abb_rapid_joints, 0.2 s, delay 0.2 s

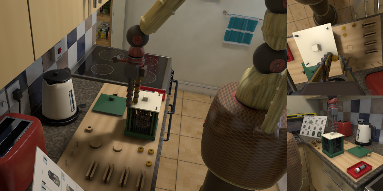R joints -25 10 37 97 0 36 -160, 496 216 1109, 0 1 -100, -8 100 1, 30. Torso joints 423. Camera 115 1074 1738, 30 -79 -54, -90 -42 11
MoveAbsJ [-24.6,9.6,36.9,97.3,0.4,35.5,-160.2], vmax, fine, tool0;
g_MoveTo 29.9;
Set_torso [423.2];

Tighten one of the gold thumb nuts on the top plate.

MoveAbsJ [-24.6,9.6,36.9,97.3,0.4,35.6,-167.1], vmax, fine, tool0;
g_MoveTo 12.0;
